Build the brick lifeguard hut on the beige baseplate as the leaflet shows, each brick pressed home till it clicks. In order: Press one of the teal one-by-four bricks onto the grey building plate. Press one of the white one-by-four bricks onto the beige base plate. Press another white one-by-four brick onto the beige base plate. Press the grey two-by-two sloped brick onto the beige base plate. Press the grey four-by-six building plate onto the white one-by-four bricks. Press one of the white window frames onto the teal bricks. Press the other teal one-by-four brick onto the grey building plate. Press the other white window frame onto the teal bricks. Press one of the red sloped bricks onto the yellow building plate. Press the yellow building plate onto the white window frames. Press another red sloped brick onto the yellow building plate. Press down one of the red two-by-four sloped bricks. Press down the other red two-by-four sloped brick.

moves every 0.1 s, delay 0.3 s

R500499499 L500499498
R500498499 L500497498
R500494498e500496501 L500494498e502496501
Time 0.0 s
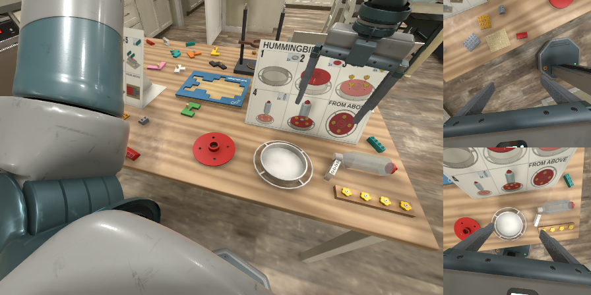C551 R567568338500600500584500446128e623512275 L385547312500600500584500446128e459481350 E533551

R500487498e500489501 L500488499e502490501
R501480498e500482501 L500481499e502483502
R501474498e500477501 L500474498e502478501
R501469499e499473501 L500468498e503474500
R500466499e498471501 L501466498e503473500
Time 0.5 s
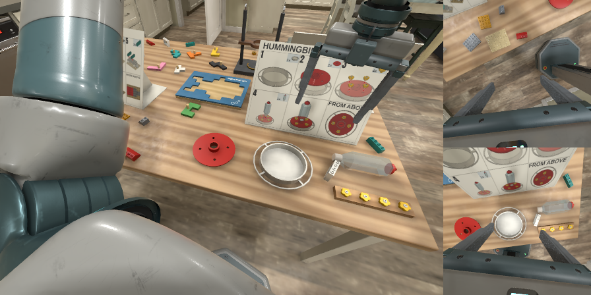C551 R567567338500600500584500446128e623512275 L385547312500600500584500446128e459481350 E533551

R500467499e499471501 L501467499e503473500
R500470498e499472501 L501470499e503474501
R500471498e500473501 L500471499e502474501
R500471498e500473501 L500471498e502474501
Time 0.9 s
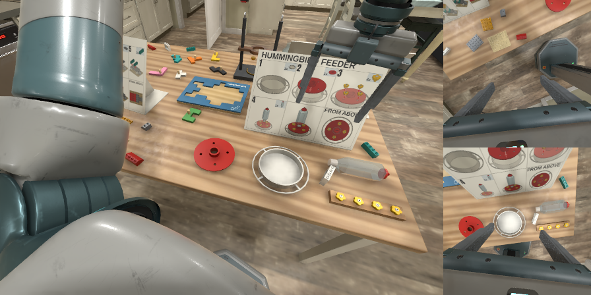C551 R567567338500600500584500446128e623511275 L384546312500600500584500446128e459479350 E533551

R500472499e500474501 L500472498e502474501
R500472499e500474501 L500471498e502474501
R500471499e499474501 L501471498e502474501
R500472498e500474501 L501472499e502475502
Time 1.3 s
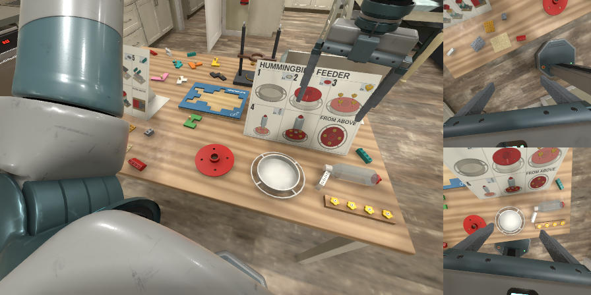C551 R567566338500600500584500446128e623511275 L384546312500600500584500446128e459480350 E533551

R500472498e500473501 L501472499e502474502
R501470498e500472501 L500470498e502473502
R501470499e500472501 L500470498e502473501
R501470499e499473501 L500470498e502473501
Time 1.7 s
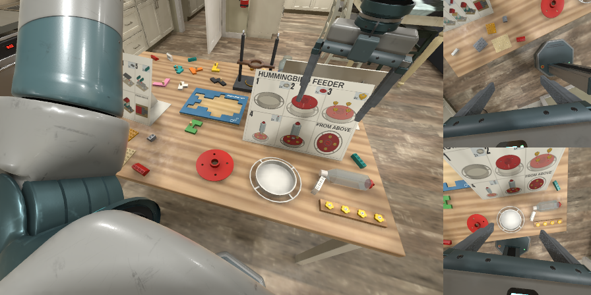C551 R567566338500600500584500446128e623510275 L385546312500600500584500446128e459479350 E533551

R500471498e499473501 L500471498e503474501
R500473498e500474501 L500472498e503475501
R500473498e500475501 L500473498e503475501
R500474498e500475501 L501474498e502476502
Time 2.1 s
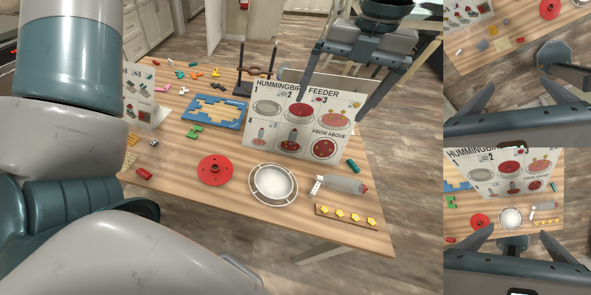C551 R567566338500600500584500446128e623510275 L385546312500600500584500446128e459479350 E533551

R500476498e500476502 L501476499e502476503
R500481498e501481502 L501481499e502480503
Re501488501 L500488498
R501494499 L500494498
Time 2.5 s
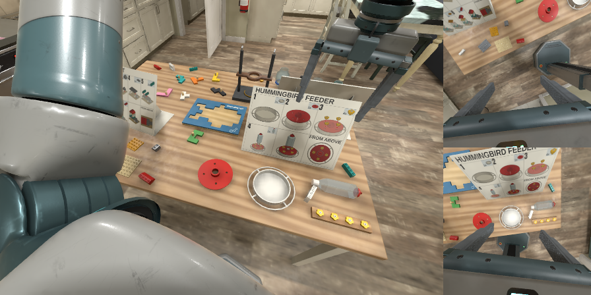C551 R567566338500600500584500446128e623510275 L384546312500600500584500446128e459479350 E533551

hold
hold
hold
R506501489
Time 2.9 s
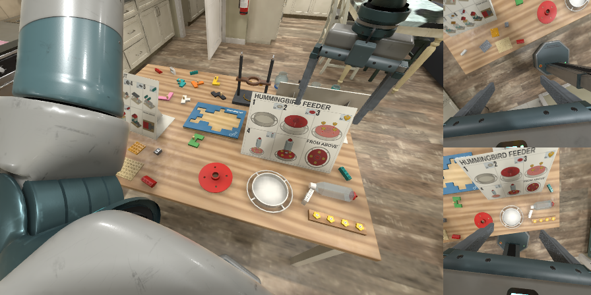C551 R567568338500600500584500446128e623512275 L385548312500600500584500446128e459481350 E533551

R512505480
R522509467
R530512457
R535515449
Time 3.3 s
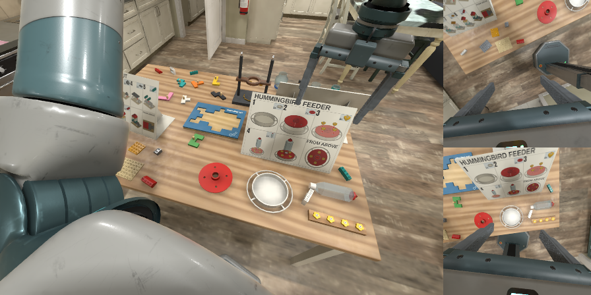C551 R567568337500600500584500446128e624512275 L385548312500600500584500446128e459481350 E533551

R537516446
R537517444e539513449
R537517444
R537517443
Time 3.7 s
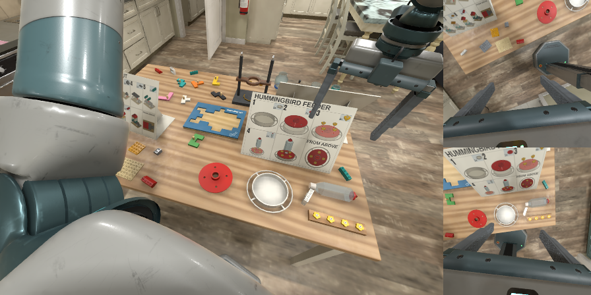C551 R574571328500600500584500446128e634515265 L385548312500600500584500446128e459481350 E533551

R537517443
R538517443
R538517444e526517436
R538517444
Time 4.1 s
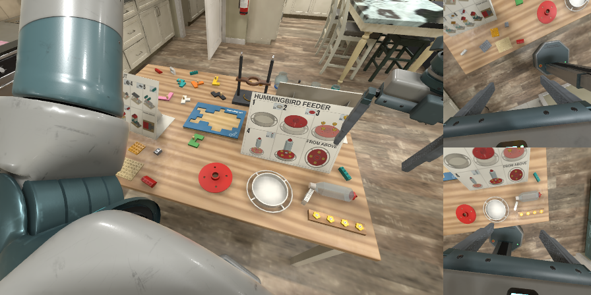C551 R587578308500600501584500446128e647520248 L384548312500600500584500446128e459481350 E533551

R537517444
R536517445
R535516447
R530514455500500500500
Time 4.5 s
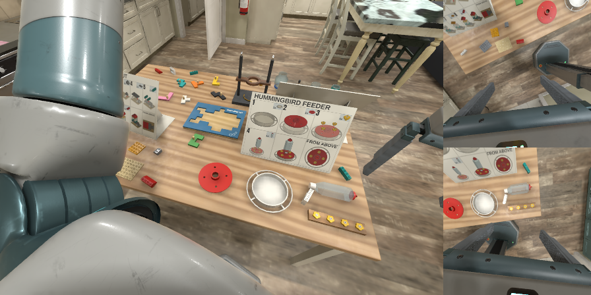C551 R600583291500600501584500446128e656525227 L384547312500600500584500446128e459481350 E533551

R523510464e503511451
R514506477
hold
hold
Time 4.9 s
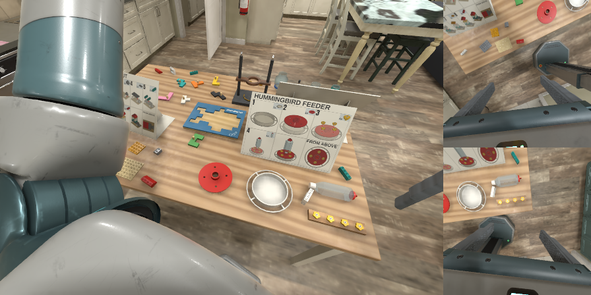C550 R611589274500600501584501446128e660532205 L384547312500600500584500446128e459481351 E533551

hold
hold
hold
hold
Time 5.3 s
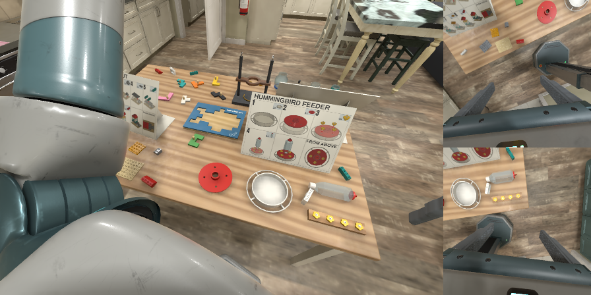C550 R615591269500600501584501446128e660534197 L385547312500600500584500446128e459481351 E533551

hold
R499498498
hold
hold
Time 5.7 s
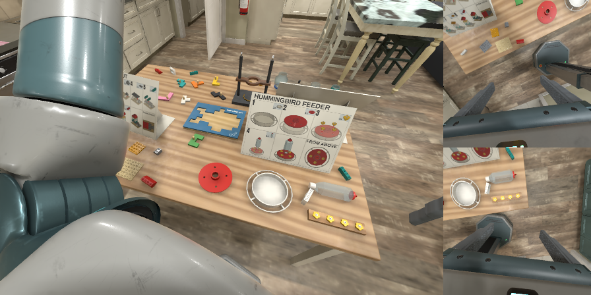C550 R615591269500600500584500446128e660534197 L385547312500600500584500446128e459481351 E533551

hold
R499499499
hold
L500500498499501500500
L500499496498502500500e502506504
L501499494497503500500e502508506
L501499492496503500500e502510507
L502498490495504499500e502512509
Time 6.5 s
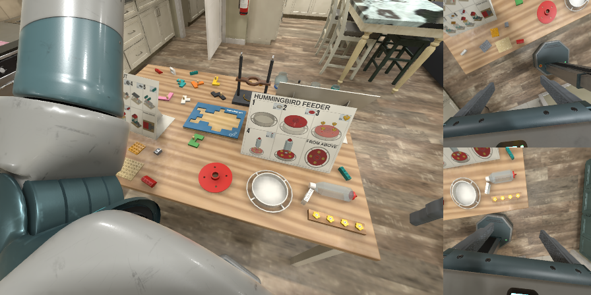C550 R615590268500600500584500446128e660534197 L385547312500600500584500446128e459481351 E533551

L503498488493505499500e502515510
R499499499 L504497486491507499500e502518512
L505496485490508499500e503520513
L507495483489508498500e502523515
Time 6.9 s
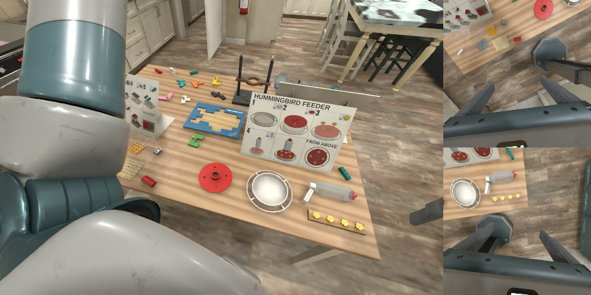C550 R615590268500600500584500446128e660534197 L385547310500600495582498443128e459484352 E533551

L508493482488509497500e501526516
L509492480487509497500e501528516
L510490479486510496500e500531517
L512488479485510495500e500533517
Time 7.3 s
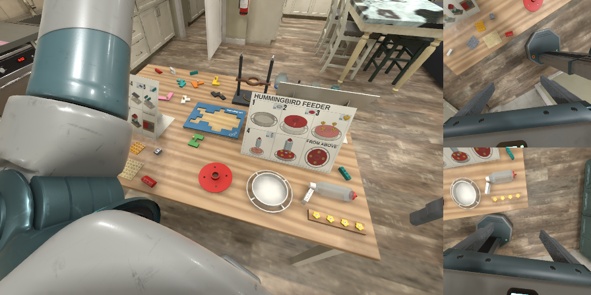C550 R615590268500600500584500446128e660534197 L387546306500599485577490437128e459489356 E533551

L514486479484510494500e499536517
L515485479484510493500e498538517
L517483479483509492500e496541517
L520480480482509491500e496545517
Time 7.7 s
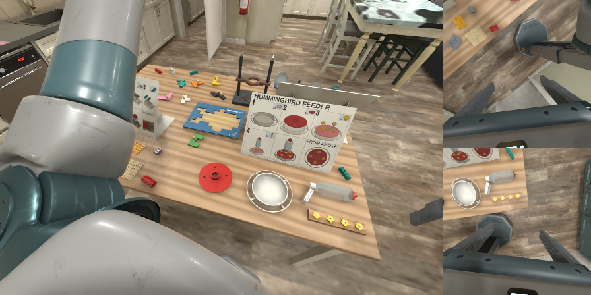C550 R615590268500600500584500446128e660534197 L390543300502595470569477431128e459498361 E533551

L522478482482508490500e495547516
L525476484482508489500e493548514
L528475486482506487500e492549513
L530474489482505486500e490552512
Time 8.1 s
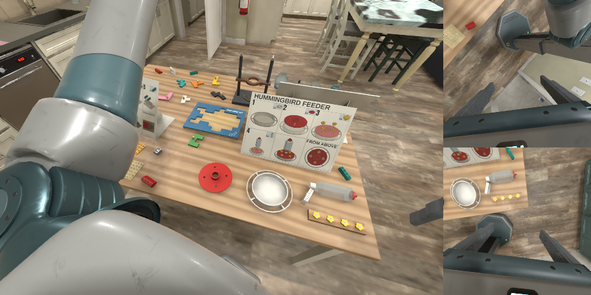C550 R615590268500600500584501446128e660534197 L396538293505588453559459430128e458510367 E533551

L533474493482504486500e488553509
L536474497483502485500e486554507
L540474501484500485500e484555505
L543476506485498484500e482554502
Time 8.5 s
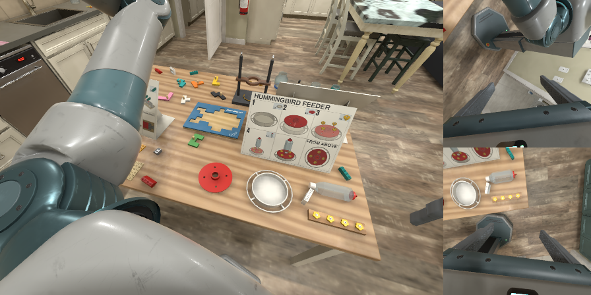C551 R615590268500600501584501446128e660534197 L405530289511575435547439436128e455526371 E533551

L545478510487497484500e479555500
L547481515488495484500e479557498
L548485520489494485500e477557495
L550490525491492486500e475555492
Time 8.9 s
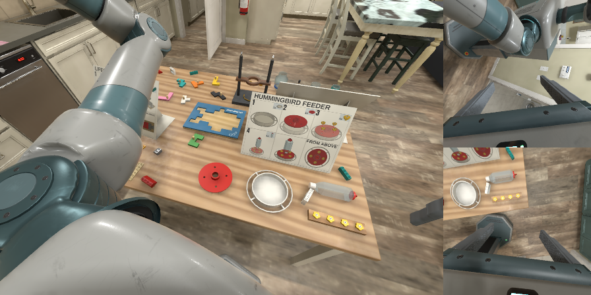C551 R615590268500600500584501446128e660533197 L416523288519562424535423447128e451543373 E533551

L551495530493491487500e472553489
L551502534495490488500e472551487
L557511535498486493500e468546485
L567522526504479507500e466525488
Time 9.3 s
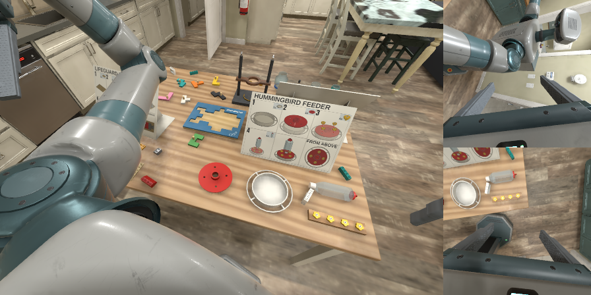C551 R615590268500600500584501446128e660534197 L433516295533545417522411461128e444560372 E533551

L571531512510473523500e470497495
L567539501513468533500e474475500
L559541498514467534500e480465503
L550538501514470529500e482464503
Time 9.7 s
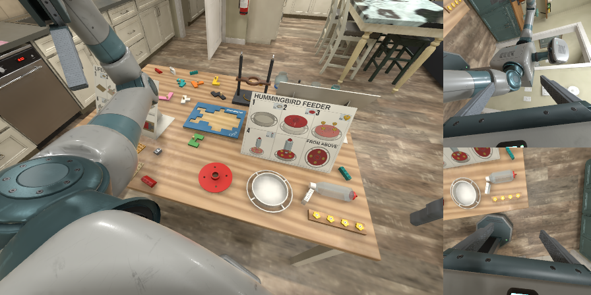C551 R615590268500600500584500446128e660534197 L451519306547539421520408467128e434575368 E533551

L542532506513476523500e484465502
L536527509512482518500e486467501
L532526511512485515500e488471501
L528526513512487513500e490473500
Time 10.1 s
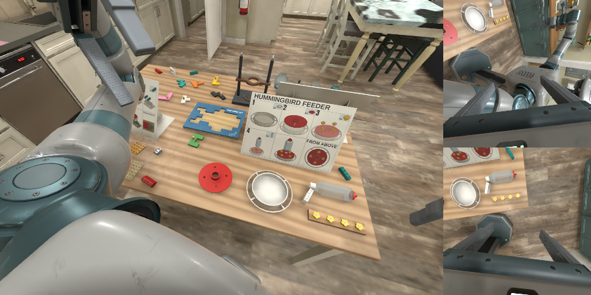C550 R615590268500600500584500446128e660534197 L472531307550567445562428468128e427566368 E533551

L526526514511490511500e489475498
L524523516510494509500e488479498
L523522517509498507500e489480497
L521521518509501506500e491481498
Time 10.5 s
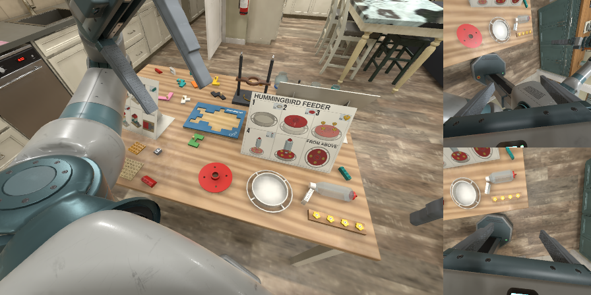C551 R615590268500600500584500446128e660534197 L483540310544582464579446473128e423555369 E533551

Re500500501 L519522519508502506500e491483497
L516523520508503506500e490485497
L514524521508503506500e489486497
L511525522508503506500e490487497
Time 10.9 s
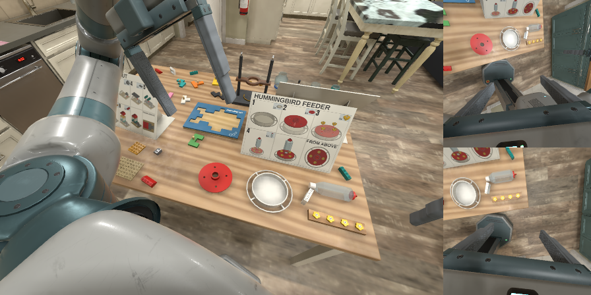C550 R615590268500600500584500446128e660534197 L490547315537589473585456471128e420548368 E533551

L508526522508503506500e491488497
L506526522507503506500e491487496
L503527522507503506500e490489496
L501527522507503506500e490489496
